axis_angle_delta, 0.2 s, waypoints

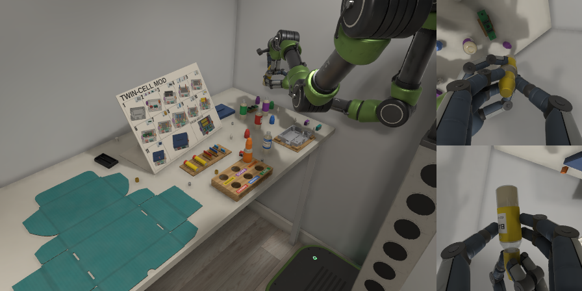R 638 -285 994, 99 3 -10, -7 93 -35, 25, tips 0 -21 145, 12 21 146, -12 21 147. L 628 -269 1041, 32 -30 -90, 74 -51 44, 12, tips 0 14 144, 12 -14 145, -12 -15 145. Base. Camera -121 891 1545, 55 -61 -57, -73 -69 3

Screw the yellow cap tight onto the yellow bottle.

right position: 0.0 0.0 0.0; rotation: 0.10 -0.66 -0.74 0.7; gripper: 1.0; thumb: 0.0 1.5 -0.5; index: 0.0 -1.3 -0.4; middle: 0.0 -1.3 -0.5
left position: -0.1 0.0 0.0; rotation: -0.35 0.27 0.90 5.6; gripper: 0.0; thumb: 0.0 0.1 0.0; index: 0.0 -0.1 0.0; middle: 0.0 -0.1 0.0
base: 0.0 0.0 0.0
